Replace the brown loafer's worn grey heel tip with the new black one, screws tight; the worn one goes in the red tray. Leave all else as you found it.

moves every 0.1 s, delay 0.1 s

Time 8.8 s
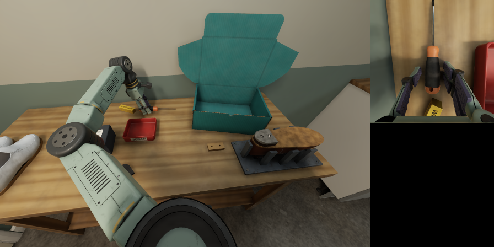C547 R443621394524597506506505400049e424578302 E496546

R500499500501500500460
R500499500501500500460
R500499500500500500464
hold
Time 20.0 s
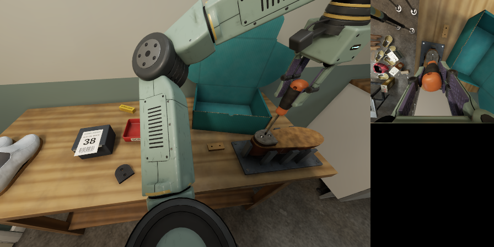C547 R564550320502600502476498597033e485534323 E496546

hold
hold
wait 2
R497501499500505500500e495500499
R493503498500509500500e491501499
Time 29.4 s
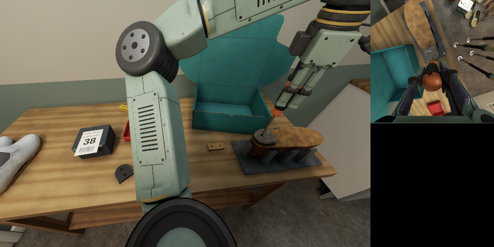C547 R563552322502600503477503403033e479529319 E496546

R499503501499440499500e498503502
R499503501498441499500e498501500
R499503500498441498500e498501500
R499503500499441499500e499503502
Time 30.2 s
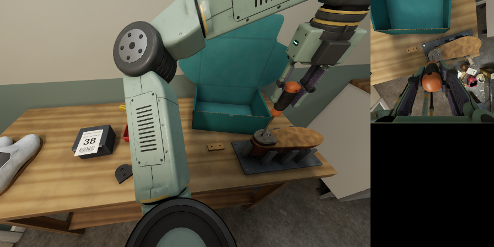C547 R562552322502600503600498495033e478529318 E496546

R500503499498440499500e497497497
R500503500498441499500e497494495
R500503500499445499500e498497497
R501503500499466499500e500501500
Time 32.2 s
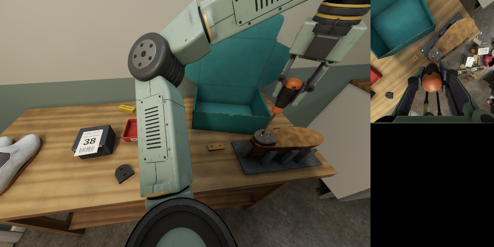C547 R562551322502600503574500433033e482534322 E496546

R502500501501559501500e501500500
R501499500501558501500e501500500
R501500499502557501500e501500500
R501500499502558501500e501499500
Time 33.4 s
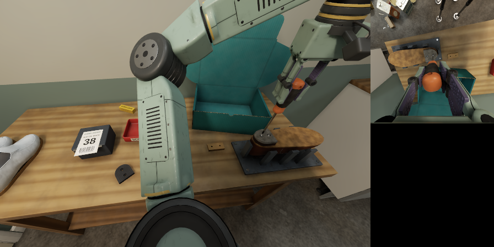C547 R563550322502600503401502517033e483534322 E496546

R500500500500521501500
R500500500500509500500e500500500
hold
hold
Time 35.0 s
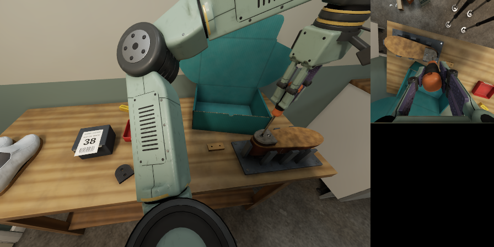C547 R563552321502600502411503455033e480529319 E496546

R500503502499440498500e497499498
R499503502498440498500e495495495
R499503502498440498500e496495496
R500503501499439498500e497498498
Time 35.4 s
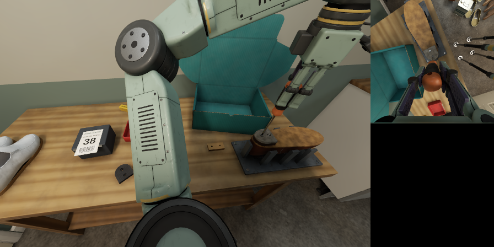C547 R563552321502600503477503403033e479528318 E496546

R500503501499441499500e499501500
R499503501499441498500e498502501
R499503501498441498500e497502501
R499503501498441498500e498502501
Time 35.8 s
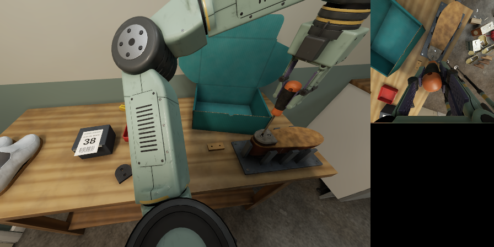C547 R562552322502600503561501421033e479527317 E496546

R499503501499440498500e498502500
R499503500499440498500e498501500
R500503499499439498500e498501501
R500503499498440498500e499501501
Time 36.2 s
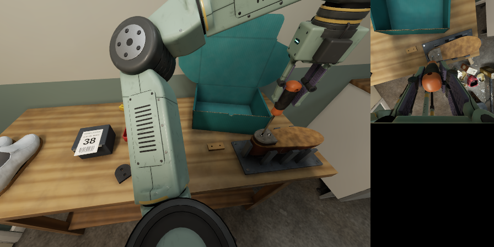C547 R562552322502600503600498494033e478527317 E496546

R500503499498440498500e499502501
R500503500498441498500e499502501
R501503500499444499500e500502501
R501503500499463499500
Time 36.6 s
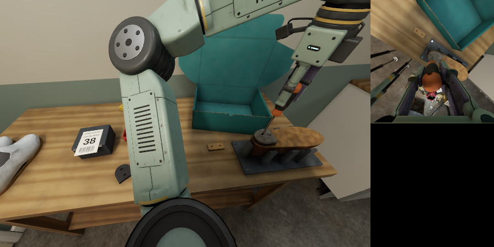C547 R562552321502600503561497579033e478527317 E496546

hold
hold
hold
R500499501500502500500
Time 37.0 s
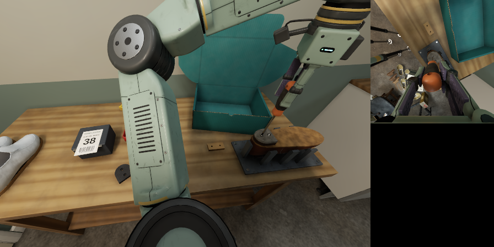C547 R562552321502600503542497591033e478526316 E496546

R499495501500509500500e503505505
R499494501501528501500e508513512
R500496501501547501500
R501499501501555502500e508515512
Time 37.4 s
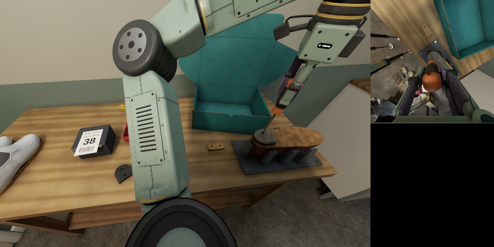C547 R561550321502600503559496581032e479529319 E496546

R500500501501557502500e504506505
R500500501502558502500e501501501
R501500502502558501500e502501501
R502500502501557501500e501500500
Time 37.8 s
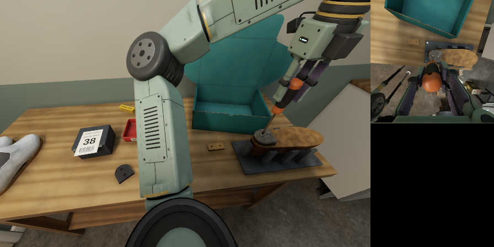C547 R562550322502600503599498510033e482533322 E496546

R502500501501557501500e501499500
R502500501501557501500e501499500
R501500501502559502500e502500500
R501500500502558502500e502500500
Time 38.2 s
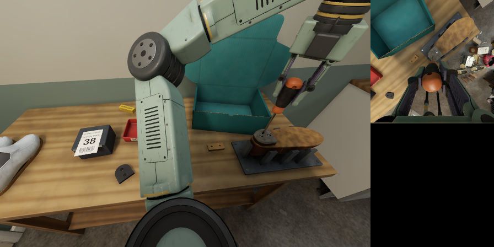C547 R563550322502600502566500425033e482533322 E496546

R502499500501559501500e501499500
R502499500501559501500e501499500
R501500500501558502500e501500500
R501500499501557502500e501500500
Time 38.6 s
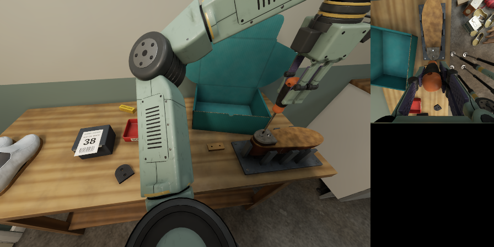C547 R563550322502600503496503400033e483533322 E496546

R501500499501557501500e501500500
R500500499501558501500e500500500
R499500499502557501500e500500500
R500500499502559502500e500500500
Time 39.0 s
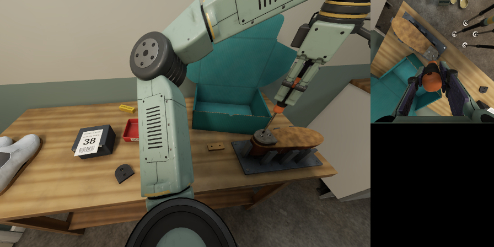C547 R563550322502600502423503436033e483533322 E496546

R500500499501558502500e500499499
R499500499501558502500e499499499
R499499500501555501500e498500500
R499499500501539501500e499500500
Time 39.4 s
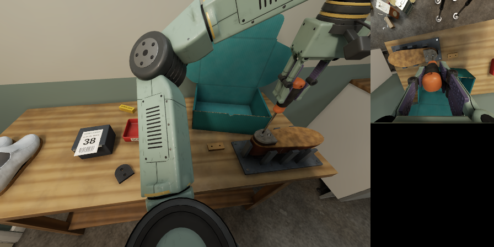C547 R563550322502600502401502517033e483533322 E496546

R500500500500521501500
R500500500500509501500e500500500
R500500500500503500500
hold
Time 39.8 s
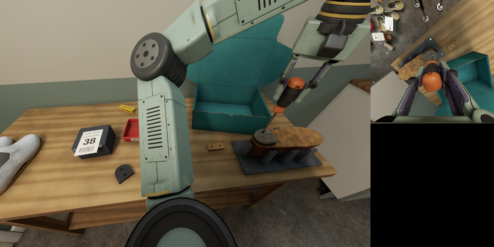C547 R563550322502600502416500554033e483533322 E496546

hold
R499500498
R499500495
R499504497500497500500
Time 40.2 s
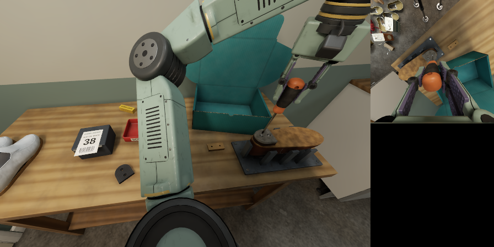C547 R563550321502600502416501554033e483533322 E496546

R500507499500491500500
R501506501499472499500
R501502501499453499500e493487489
R501502501499443499500e494489491
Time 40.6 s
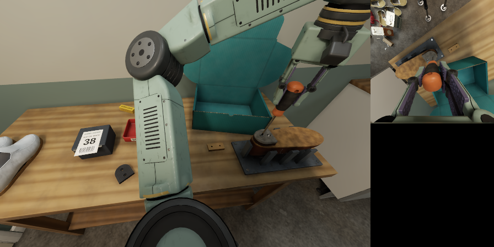C547 R563552320502600502407501537033e481532321 E496546

R501502502499441499500e497495496
R500502502498439498500e499501500
R500502502498440498500e498497497
R500502501499441499500e497495495
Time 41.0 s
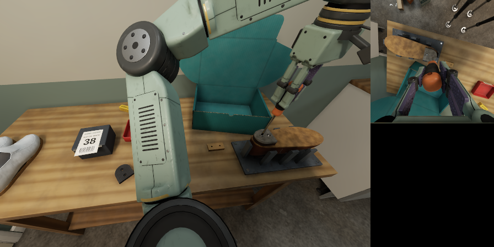C547 R563552321502600502411503454033e480529319 E496546

R500502501499440499500e498497497
R500502501499440499500e499500500
R499502502498441498500e499501501
R499502501498440498500e498501501
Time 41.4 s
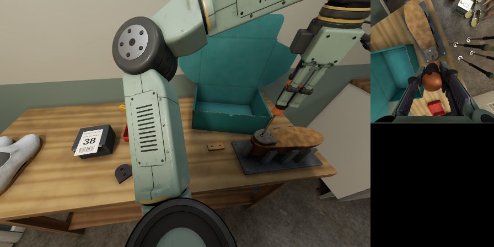C547 R563552321502600503488503401033e479527317 E496546

R499502501499439499500e499501500
R500502501499440499500e499501500
R499502500499441498500e498501500
R499502500499441498500e497501501
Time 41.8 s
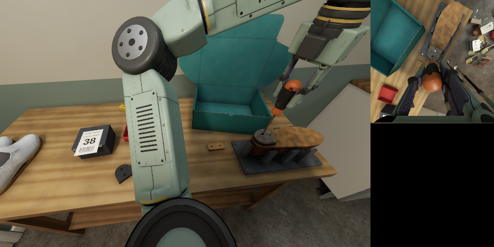C547 R563551322502600503561501421033e479527317 E496546

R499502500498440498500e498502501
R500502500498440498500e499502501
R500502500499440498500e498501500
R500502499499440498500e498501500
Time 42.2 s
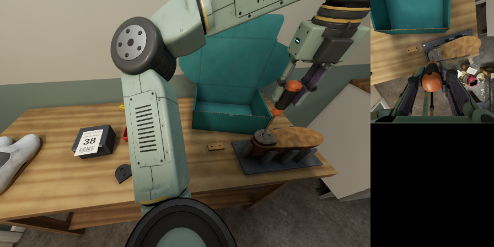C547 R562551321502600502600498494033e478527317 E496546

R500502499499441498500e498502501
R500502500498441498500e499502501
R501502500498444498500e499501501
R501503500499465499500e499501501
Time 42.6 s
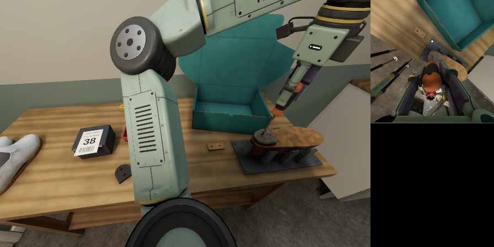C547 R562551321502600503568497573033e478527317 E496546

hold
R500503500500497499500
hold
hold
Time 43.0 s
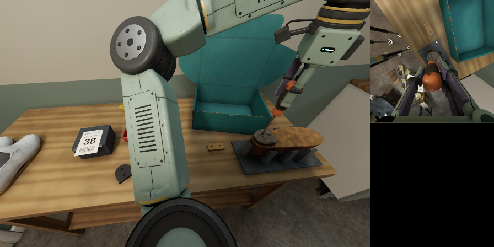C547 R562552321502600503542497591033e478527317 E496546

R500498501500503500500
R500494501500510500500
R500494501500528501500e508513511
R500497501501546501500e512520516
